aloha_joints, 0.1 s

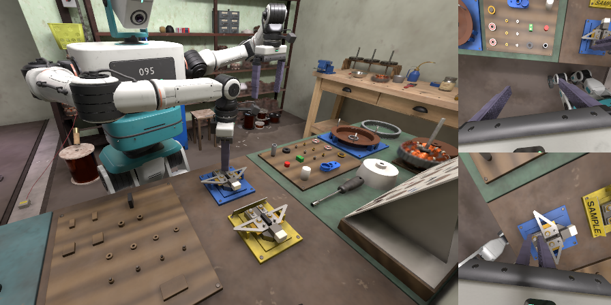R joints 93 -6 -93 79 -87 87 -139, 401 109 40, 0 0 -100, 70 -71 0, 15. L joints 146 83 -113 116 -69 115 -143, 315 401 219, 0 0 -100, 0 -100 0, 128. Torso joints 334. Base. Camera 832 -282 444, -62 59 -52, 68 74 2
[2.540, 1.440, -1.975, 2.022, -1.200, 2.014, -2.500, 1.00, 1.621, -0.106, -1.625, 1.384, -1.510, 1.518, -2.433, 0.12, 0.334, 0.000, 0.000, 0.000]

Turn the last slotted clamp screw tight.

[2.540, 1.440, -1.975, 2.022, -1.200, 2.014, -2.500, 1.00, 1.621, -0.105, -1.625, 1.384, -1.510, 1.518, -2.433, 0.07, 0.334, 0.000, 0.000, 0.000]
